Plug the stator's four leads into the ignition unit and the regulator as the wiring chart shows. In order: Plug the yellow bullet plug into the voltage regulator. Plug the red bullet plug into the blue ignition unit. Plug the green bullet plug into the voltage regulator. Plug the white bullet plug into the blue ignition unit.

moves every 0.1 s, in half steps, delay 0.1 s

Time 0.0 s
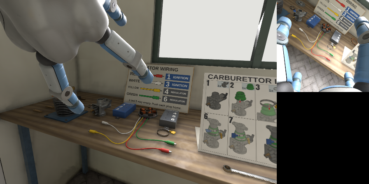C514 R484502316514546588592526471160t500407658i593500658m500593658r407500658e416457244

hold
B505500506
B516500521
B529501538
R502502507 B536502548
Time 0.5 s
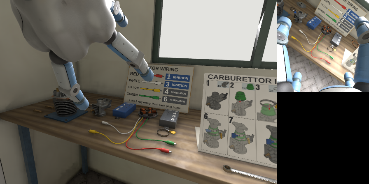C514 R485502327509546589594526477160t500407658i593500658m500593658r407500658e422457251

B534502545
B524501531
B511500511
R500498494
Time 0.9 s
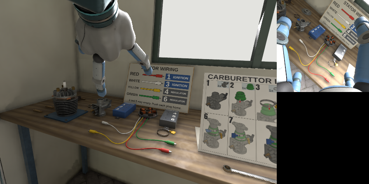C514 R486502346500546589596526487160t500407658i593500658m500593658r407500658e431457263

hold
hold
hold
hold
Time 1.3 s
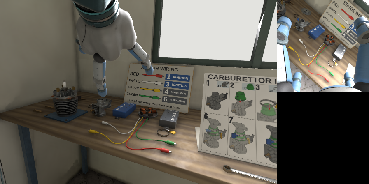C514 R486502345501546589596526486160t500407658i593500658m500593658r407500658e431457263

R494502514496494493500t500507500i493500500m500493500r507500500
R490506529490486484500t500512500i488500500m500488500r512500500
R489514541486476474500t500511500i489500500m500489500r511500500
R488520545484468469500t500511499i489500499m500489499r511500499
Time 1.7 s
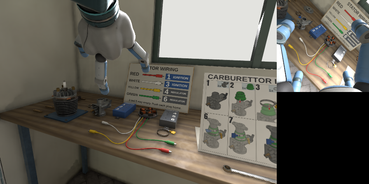C514 R485504350497551586599514495146t500418658i583500658m500583658r417500658e432457265

R491528545481462466500t500511500i489500500m500489500r511500500
R491532542481458463500t500511500i489500500m500489500r511500500
R494534537481454463500t500512500i489500500m500488500r512500500
R495534532482452464500t500511500i489500500m500489500r511500500
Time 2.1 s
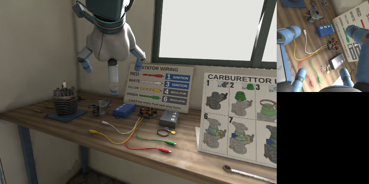C514 R482510359487564576596489526120t500431658i571500658m500570658r430500658e440458271

R498534530485450467500t500511500i489500500m500489500r511500500
R498534527488448470500t500512500i489500500m500489500r511500500
R497536525491448473500t500512500i489500500m500489500r511500500
R498536524492446474500t500511500i488500500m500488500r512500500
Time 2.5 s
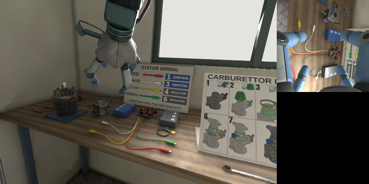C514 R481518364477574563574472561092t500446658i558500658m500557658r443500658e451460280

R498536524493444476500t500505500i489500500m500490500r510500500
R499538525493444479500t500503500i495500500m500495500r505500500
R498540527496442482500t500503499i497500499m500496499r504500499
R499542525499442484500t500509498i489500497m500488497r512500497e561534561
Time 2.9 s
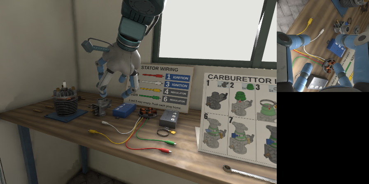C514 R481525368467581549543466584078t500452658i549500658m500549658r451500658e459462288

R499544525499442487500t500501500i498500500m500498500r502500500
R498546524502442490500t500498501e554530568
R499546525503448494500e542520565
R501544521504456496500e531512559
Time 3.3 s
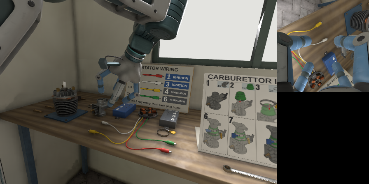C514 R480536374455584531496463593073t500454658i546500657m500546657r454500657e474470306

R500538517503466497500e522512546
R498530516501476499500e515512536
R500516508501488499500
R500506503
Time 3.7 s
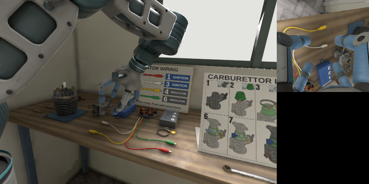C514 R480543377451584524478461590074t500453658i546500658m500546658r454500658e477472313

hold
hold
R491518503501496504500t500506500i495500500m500495500r505500500
R482538501503492511500
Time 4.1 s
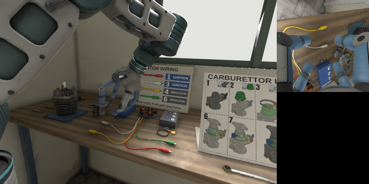C514 R479544377450583524477460589072t500455658i546500658m500546658r454500658e478473314

R473560504505486523500t500506500i495500500m500495500r505500500e533530529
R467574504511480531500t500505500i495500500m500495500r505500500e549542542
R466576505512482530500t500504499i495500499m500495499r505500499e547544543
R470564504511486523500t500513496i481500494m500481494r519500494e539546535
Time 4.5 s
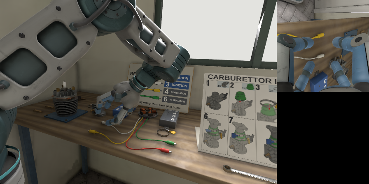C514 R473558377432570521475450583058t500462658i539500657m500539657r461500657e486481321

R476548501505492514500t500505498i493500498m500493498r507500498e524534522
R484534501503496506500t500510497i485500495m500485495r515500495
R492516500t500494502i508500503m500508503r492500503
hold
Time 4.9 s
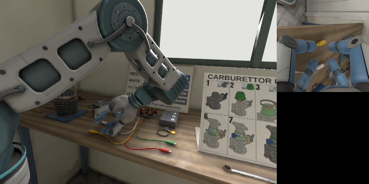C514 R469566378426564520475446581037t500471655i527500654m500527654r473500654e490486324

R500500500
Rt500497501
R499500501t500505501i496500501m500495501r505500501
R489500503t500501500i499500500m500499500r501500500
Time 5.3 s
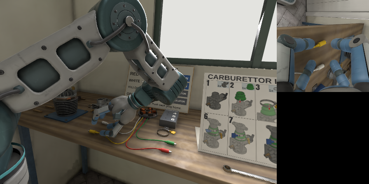C514 R469566378427565520475446581054t500464657i536500657m500536657r464500657e489486324

R476502507t500504499i492500498m500492498r508500498
R467504509t500505500i494500500m500494500r506500500
R463506511t500504500i496500500m500496500r504500500
R467510509501500501500t500504501i497500501m500497501r503500501
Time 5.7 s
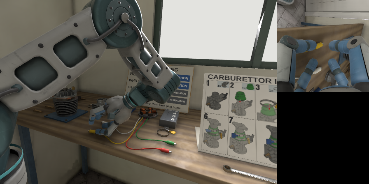C514 R463567379427565520475446581041t500469657i530500657m500529657r471500657e487485325

R472514508t500501499i498500499m500498499r502500499
R479516504t500505498i492500497m500492497r508500497
R487514504t500502499i498500499m500498499r502500499
R496516501t500504499i495500498m500495498r505500498
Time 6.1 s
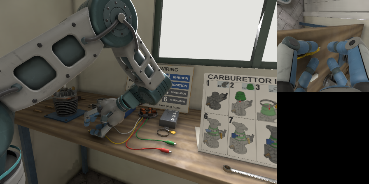C514 R457570381426564521476446580031t500474656i524500656m500524656r476500656e485484326

R500518500t500502502i499500502m500499502r501500502
R504518499
R504514499t500502501i499500502m500499502r501500502
R503512500t500499501i500500501m500500501r499500501
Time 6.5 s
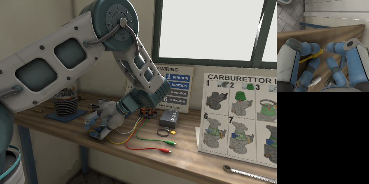C514 R458573380426564521475446580024t500480656i523500657m500523657r479500656e486486327

Rt500501499i494500497m500494497r503500498
R501508501t500504498i489500495m500489495r508500496
Rt500506497i486500493m500486493r511500495
Ri490500495m500490495
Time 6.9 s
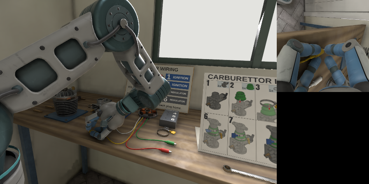C514 R458573380426564521475446580013t500482655i514500653m500514653r482500655e486486327

hold
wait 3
R501494501
R503480503
R505462511503500500500t500504499i500500501m500500501r508500497
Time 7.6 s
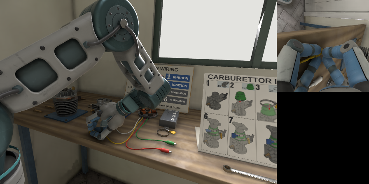C514 R458573381426564521476446581010t500482655i511500652m500511652r482500655e485485327

R511450523504502499500t500501500i504500502m500504502r503500499
R522450540510504496500t500500501i505500503m500505503r501500500
R531456556517504495500t500501500r502500499
R537470567520506495500t500503499i501500500m500501500r505500498
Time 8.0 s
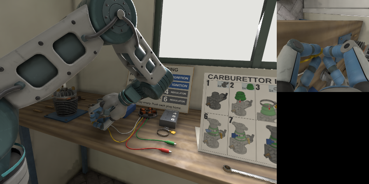C514 R462563387428565526476442578015t500480656i515500654m500515654r481500656e485482328

R539484573521508493500t500504498i497500499m500497499r506500497
R539494576523508492500t500505497i496500497m500496497r508500496
R539498576521506493500t500505497i495500497m500495497r509500495
R538504572519506493500t500506497i495500497m500495497r510500495
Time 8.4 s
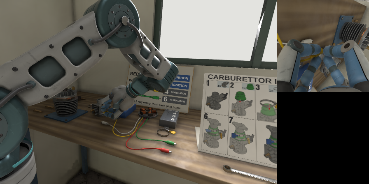C514 R469559401432563537476433570013t500481656i514500653m500513653r482500655e486485332

R537508567514506495500
R531512556509504497500
R523516547i497500499m500497499
R515520533
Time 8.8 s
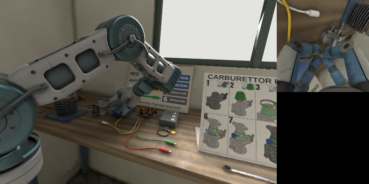C514 R477561416435561545476427564010t500482655i511500652m500511652r483500655e491494342

R511518520
R507516510t500505498i499500500m500499500r507500497
R504516504t500502500i504500502m500504502r503500499
R501514501t500501500i505500502m500505502r501500499
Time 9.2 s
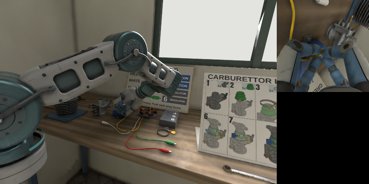C514 R479565420435561546476427564011t500482655i512500653m500511653r483500655e492498345

R500516503r502500499
Rt500499500i503500501m500503501r501500500
Rt500497502i505500503m500505503r498500502
Rt500496502i506500503m500506503r496500503
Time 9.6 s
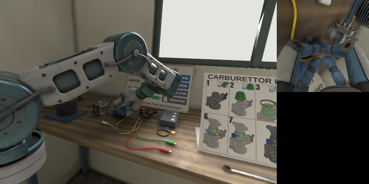C514 R479565420436561546475426563015t500482655i516500654m500516654r482500655e492498345

Rt500498501i502500501m500502501r498500501
R499510499499500501500t500505498i493500497m500493497r505500498
Rt500510496i487500494m500487494r510500496
Ri488500494m500488494r510500496
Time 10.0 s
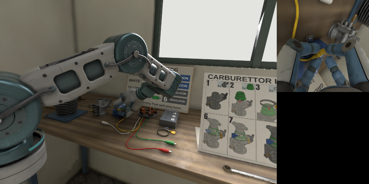C514 R479566421436561547476426563018t500479657i516500655m500516655r483500654e492499345

R499508496
Rt500509496i495500498m500495498r509500496
hold
hold
R500492497499500499500
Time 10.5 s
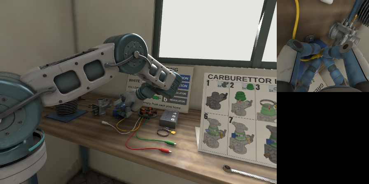C514 R479566421436561547476426563012t500480657i511500653m500510653r484500654e492499345

R506472497499500493500
R523448500505494476500e482464481
R542436501509490455500
R559440504513484438500
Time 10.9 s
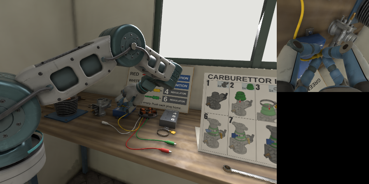C514 R485557421446570547461430559011t500480657i511500653m500510653r483500655e488491341

R569452506513480430500
R573466507510476424500
R575476503506476422500
R573482504503476422500
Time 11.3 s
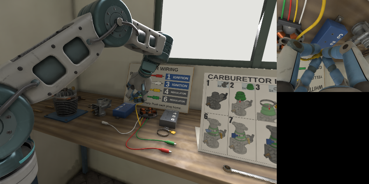C514 R499550422475585547425452546011t500480657i511500653m500510653r483500655e482483336

R573490504499476424500
R578496506495474422500
R581502506492474422500
R585510505487478426500
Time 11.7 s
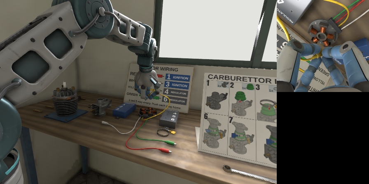C514 R518548424519587546404507526011t500480656i511500653m500510653r483500655e470480332

R586520503484482432500
R579526504488488450500e497528525
R566528503492494472500e511534520
R551524501496498487500
